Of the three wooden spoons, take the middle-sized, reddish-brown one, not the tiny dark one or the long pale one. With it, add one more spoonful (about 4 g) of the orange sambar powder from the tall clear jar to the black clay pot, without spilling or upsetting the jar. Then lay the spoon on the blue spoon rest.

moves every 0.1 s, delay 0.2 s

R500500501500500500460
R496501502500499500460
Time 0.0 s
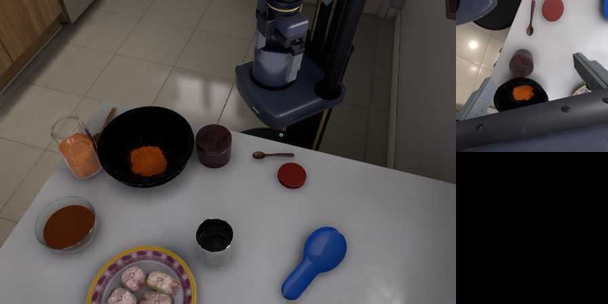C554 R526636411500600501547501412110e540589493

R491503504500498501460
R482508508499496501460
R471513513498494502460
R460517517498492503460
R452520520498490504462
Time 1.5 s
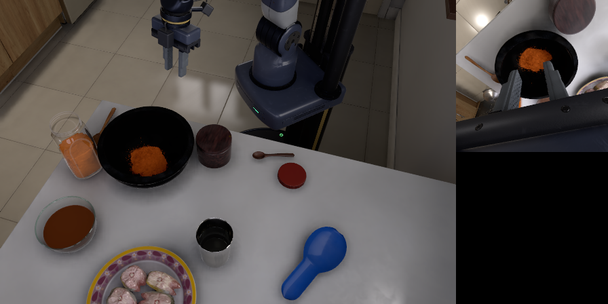C554 R463666435490598484583499445033e535589494

R453526518496490503500
R455527518496490503500
R457527517497490502500
R457528516497491502500
R459529516497491502500
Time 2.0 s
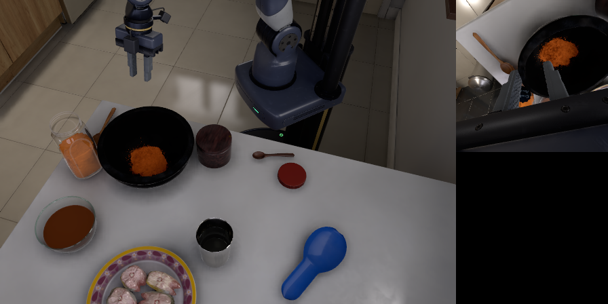C554 R438680444491597476593499462033e517593488

R462529515497492502500
R465531514497492501500
R467533513497493501500
R472535512497494501500
R477536510498495501500
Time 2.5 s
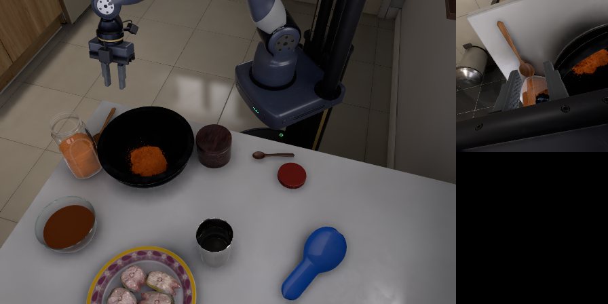C554 R417697451494595469597499477033e495602487

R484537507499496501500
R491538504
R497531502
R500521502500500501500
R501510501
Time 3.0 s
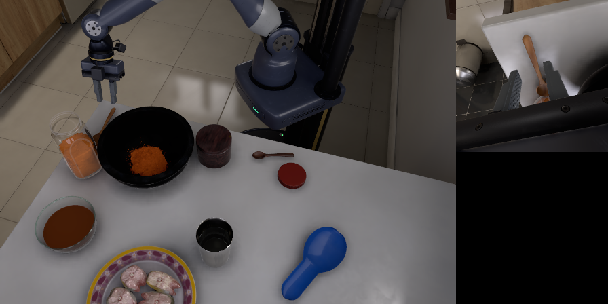C554 R410717454495594467599499483033e481613487

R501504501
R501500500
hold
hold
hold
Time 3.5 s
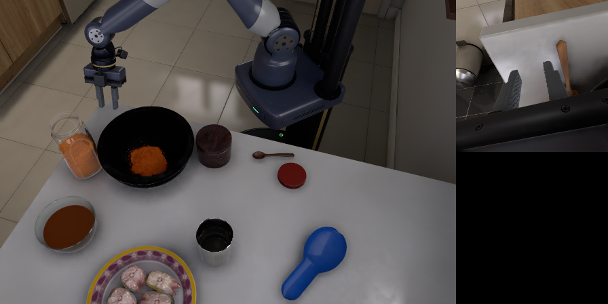C554 R410720455494594467599500483033e480614487

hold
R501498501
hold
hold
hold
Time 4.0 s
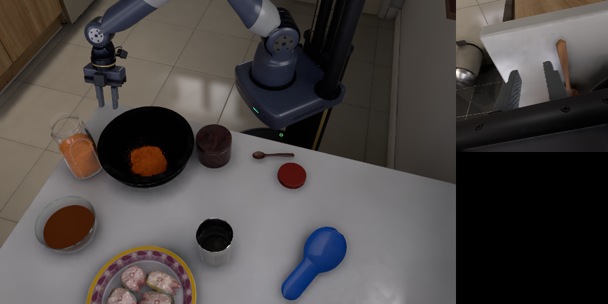C554 R410720455494594467599500483033e480613487

R503500500
R506500499500499500500
R511499497
R516499496500499500500
R520499495500498500500
R521501495
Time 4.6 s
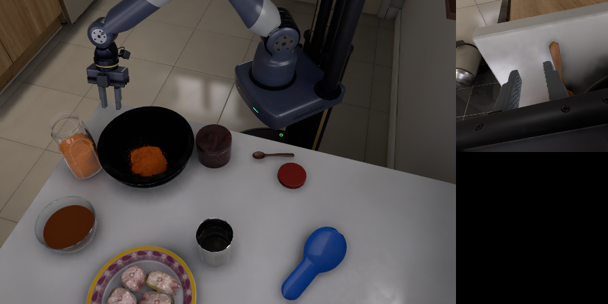C554 R414720454495594467599500484033e482612486

R516505496500498500500
R510509498
R506511500
R502509500
R501507500
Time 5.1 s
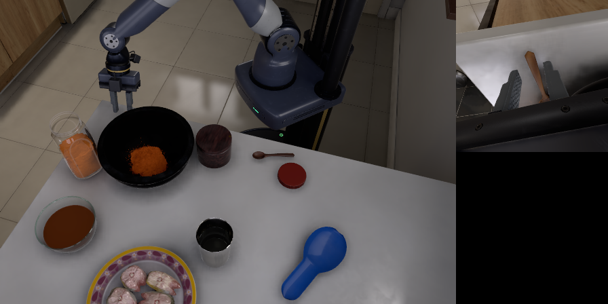C554 R421723452496594467599500487033e484610485

R500505500
R500503501
hold
hold
R501499501500500500466
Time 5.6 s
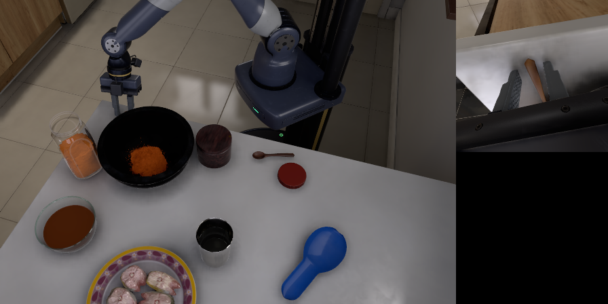C554 R421726452496594467599500487033e483611485

hold
hold
hold
hold
hold
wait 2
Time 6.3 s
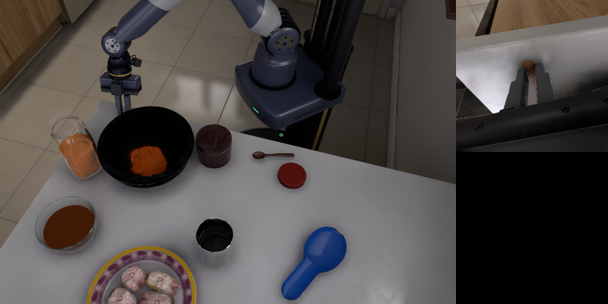C554 R421726452496594467599500487012e483611485

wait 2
R499496505
R497491511501500500500
R493481520502500500500
R489471525504498501500
R484457525506495502500
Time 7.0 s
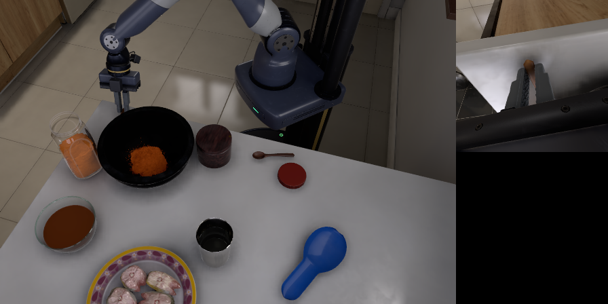C554 R419722456496595468599500487011e484610487

R482447519508492503500
R481441511510489505500
R482440505510487506500
R482439499509487507500
R482439496509486507500
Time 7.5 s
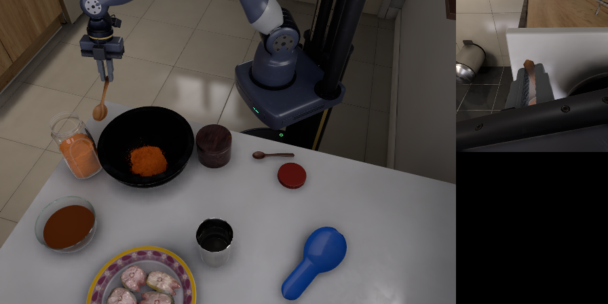C554 R408690465492598483599509507011e491604489

R482440493509485508500
R481441488508484509500
R479446478508483510500
R476456468509482510500
R475473457509483510500
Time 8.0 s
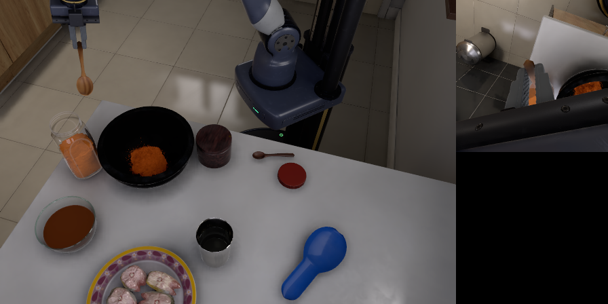C554 R397659457479598495590521538011e492605485

R475488450507484510500
R479500451505486509500
R483505459504489508500
R489505471503492506500
R494503482501495503500
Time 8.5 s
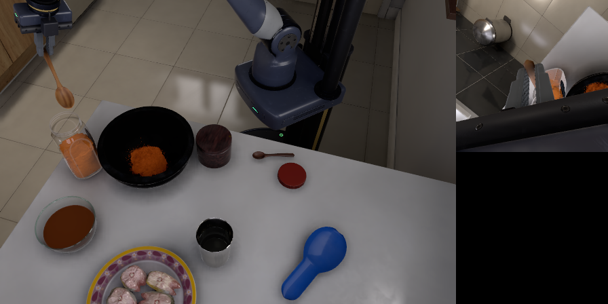C554 R387655434466594499574528561011e482616471

R498501493
hold
hold
hold
hold
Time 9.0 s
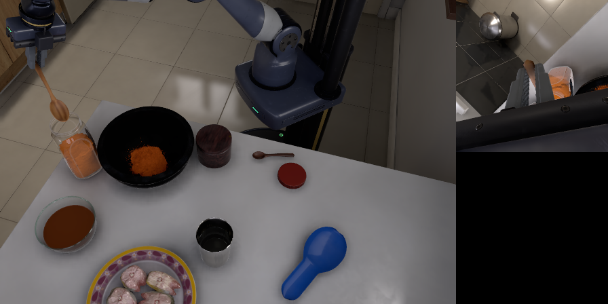C554 R385656430463593498571529564011e481619468

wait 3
R499500500502498501500
R498500497504496501500
R497500492506494502500
R495500489508491503500
R496501486511488505500
R497502485512487506500
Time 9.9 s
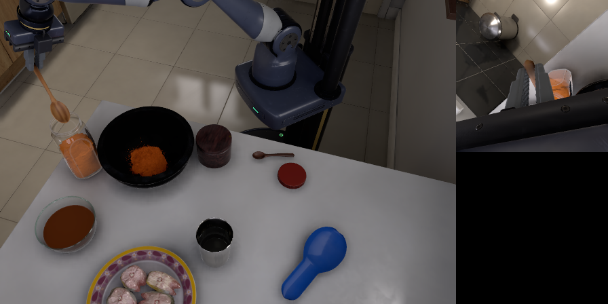C554 R383657427461592502565526571011e479623464

R499503484511487506500
R500504483511487507500
R502505482511488508500
R505506482511488508500
R507507484510488509500
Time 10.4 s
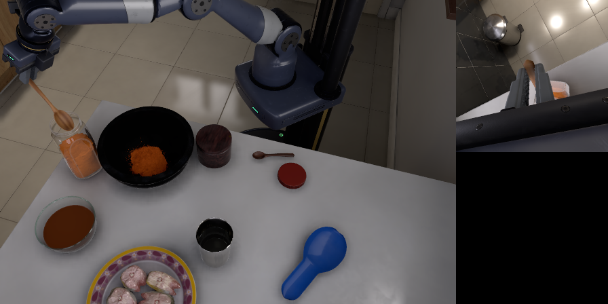C554 R382659418449586510543515589011e482624458

R509508484509487510500
R511508485508487511500
R512510486507488511500
R513511489505490510500
R513512493504492508500
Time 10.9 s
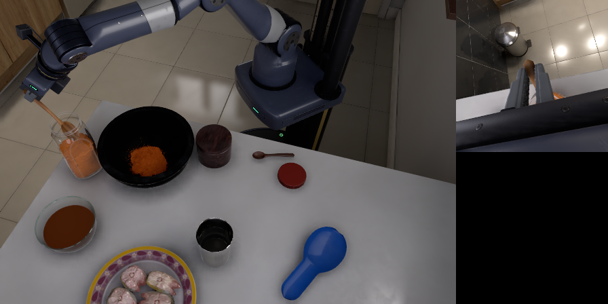C554 R386664408432572511519504598011e493615457

R511512497502495505500
R508511499500498502500
R505511500500499501500
R504511500
R505511501
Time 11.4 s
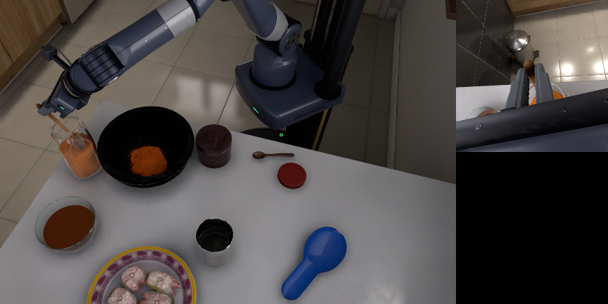C554 R392670405424564506508501600011e497612457

R505510501
R505510501
R505511501
R504509501
R503506501
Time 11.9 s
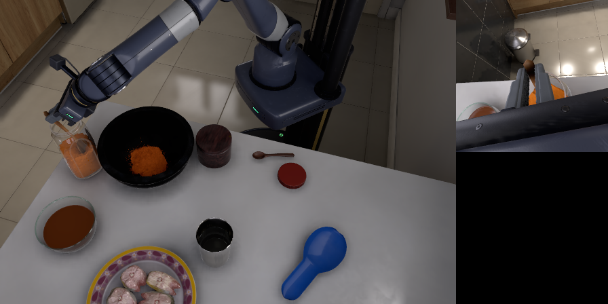C554 R394678405423564506508500600011e498612457

R500502502500500498500
R497497502499500496500
R495493503499501495500
R494491504499501494500
R493491504498501493500
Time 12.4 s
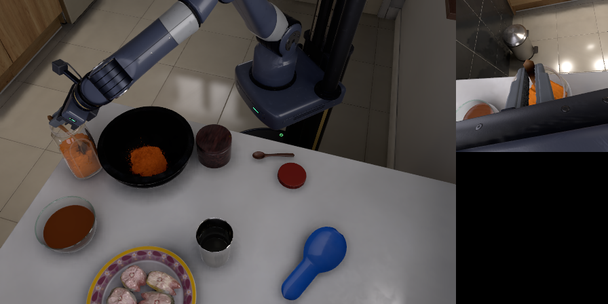C554 R394678405426567506508501600011e496613457

R493491504498501493500
R493490504498501492500
R493490505497501492500
R492490507496502491500
R491490509496504490500
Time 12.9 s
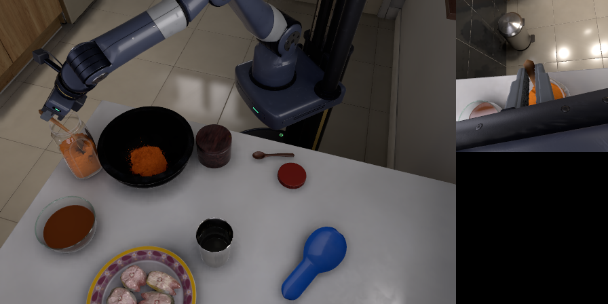C554 R390674406436577505511502599011e491616457

R490490511495506489500
R490492513494507489500
R492493516492509490500
R494494518492512490500
R497495519492514492500
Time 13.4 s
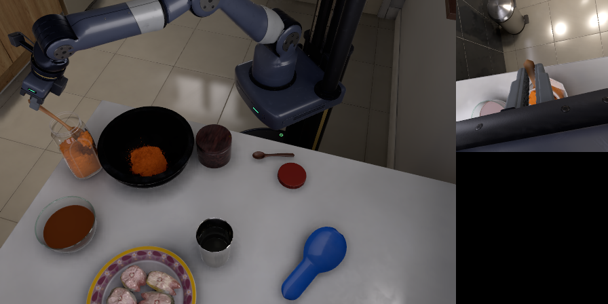C554 R384669412455589502524510597011e481625458

R499497518493515493500
R501496518493515494500
R502499517493516494500
R504500516493516494500
R504501516494515494500
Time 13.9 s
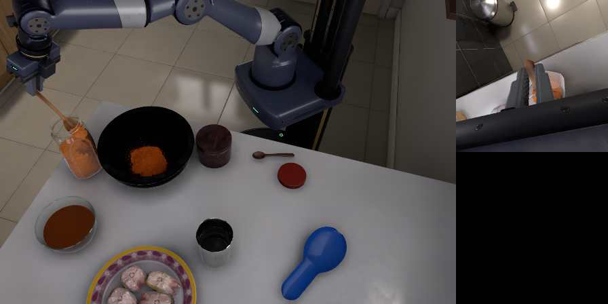C554 R383668421466594501549517586011e475629461

R505502516494515493500
R506504514493515492500
R506505514492514491500
R506506512492513491500
R506507512491512490500
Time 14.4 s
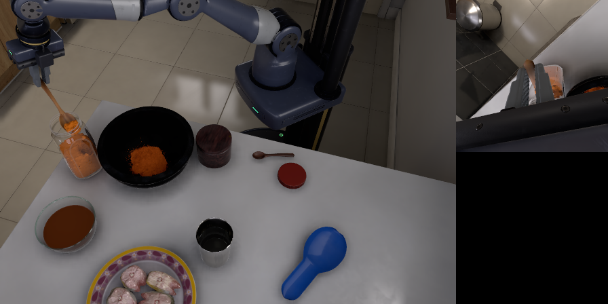C554 R385669428479598497573518565011e472630466

R506508510490511490500
R506508510490511490500
R507507508490511490500
R506506507489509491500
R506505506490508492500
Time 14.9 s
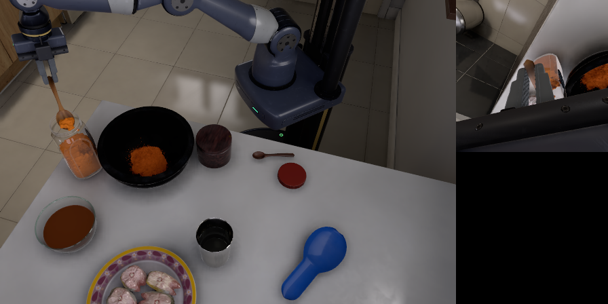C554 R388674434495598483589512544011e469630473

R505502504493505494500
R503501502495503497500
R502501501
hold
hold
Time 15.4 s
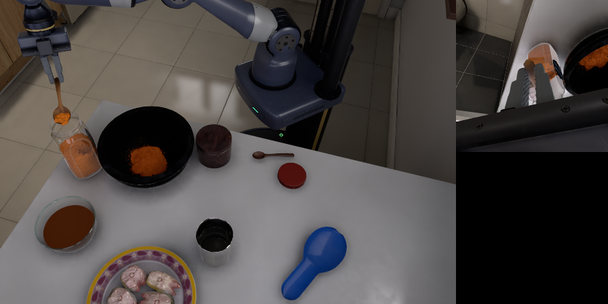C554 R390676436503595469594507533011e469628477

hold
hold
R505499501499500498500
R511498501497501497500
R521497502497502495500
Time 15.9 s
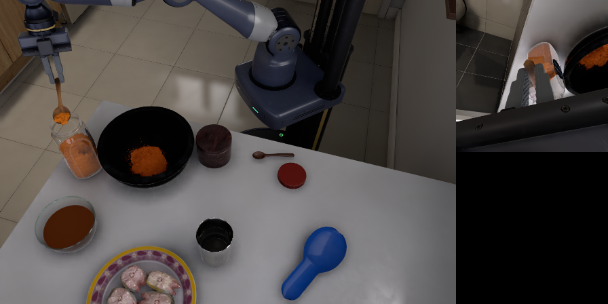C554 R390676436503595469594507533011e469628477

R531495503499503492500
R542494503504505488500
R549494503509507485500
R553496504512510483500
R553500503513512483500
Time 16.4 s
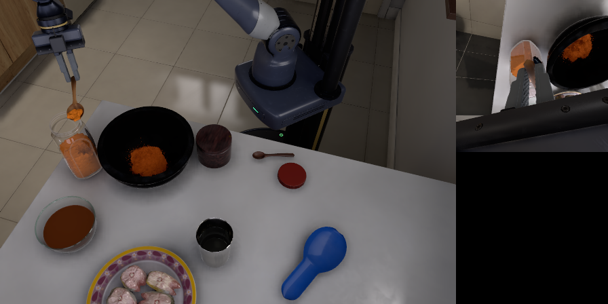C554 R406674437516594470596492526011e479616479

R550505502513513482500
R546508501513514482500
R543512500513516482500
R540514498512516482500
R535514498510516482500
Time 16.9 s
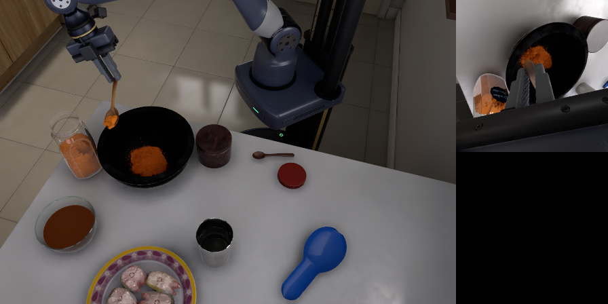C554 R432677438540590485591459497011e487610477

R532514497508517482500
R528511496506518482500
R524509496505518482500
R521507497503518482500
R519506496501518482500
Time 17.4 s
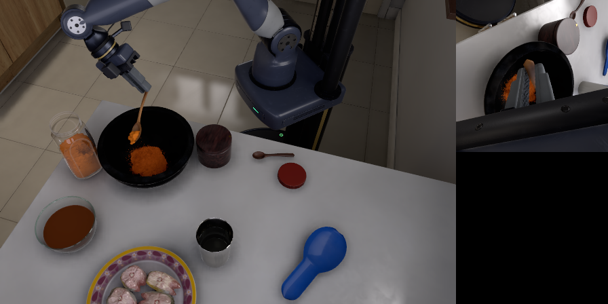C554 R451684436565573481563434459011e486611476

R517505496499519482500
R515504496498519482500
R513502496497519482500
R512501495497519483500
R511501496496520483500
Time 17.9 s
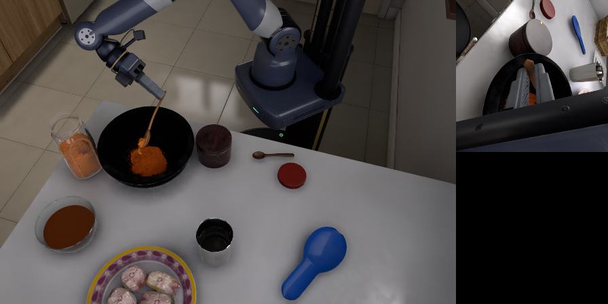C554 R459687433575551458524420445011e483612480

R510500496495520484500
R509500495494520484500
R509500495493520484500
R509500495493520485500
R508500495493519486500
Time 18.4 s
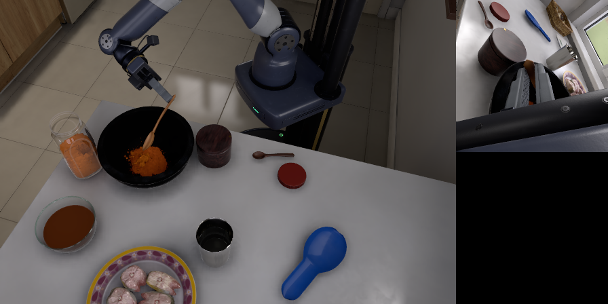C554 R464688430566523428477415452011e482612486

R508500495493518487500
R507501495493517488500
R505500497495512492500
R503500498497507495500
R501499499499503498500
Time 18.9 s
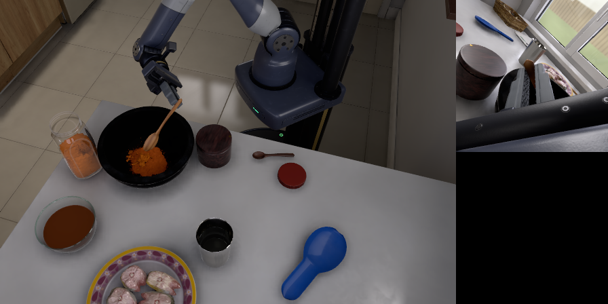C554 R468688427540499408444421476011e481612488

hold
hold
hold
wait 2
R501499500
hold
